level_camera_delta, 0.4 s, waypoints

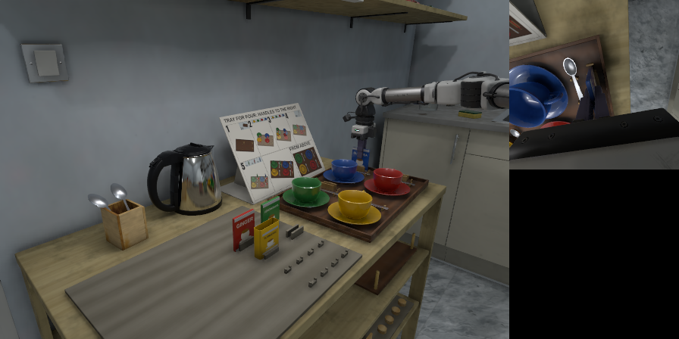R 414 383 1232, 0 100 -1, 67 1 74, 5. Base. Camera 461, 0 34 94, 100 1 0

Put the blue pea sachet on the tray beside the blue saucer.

R500500500500500500519 B500500500
